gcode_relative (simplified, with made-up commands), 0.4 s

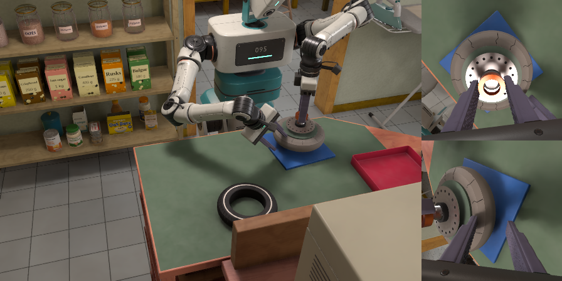R 483 -57 78, -19 62 -76, 23 -72 -65, 51. L 450 42 146, 0 0 -100, 89 -45 0, 43. Base. Camera 1494 -623 965, -75 24 -62, 29 96 1

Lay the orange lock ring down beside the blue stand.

T1 G91 G1 X0.1 Y-1.0 Z51.3 A-8.8 B-2.9 C0.3 S50.4
T2 G91 G1 X-21.3 Y46.2 Z15.9 A0.0 B0.2 C-10.1 S30.1
